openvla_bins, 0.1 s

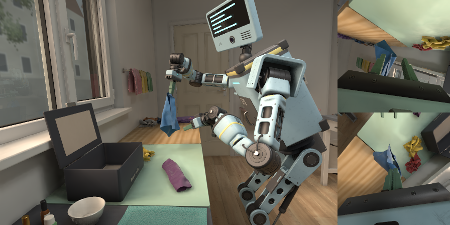R 16 -126 1239, -17 99 -1, -57 -11 -81, 2. L 112 84 1118, -59 36 72, -74 13 -66, 46. Base. Camera 389, -5 -99 -14

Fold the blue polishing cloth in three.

128 128 128 128 128 128 0 128 128 128 128 128 128 106 128 128 128
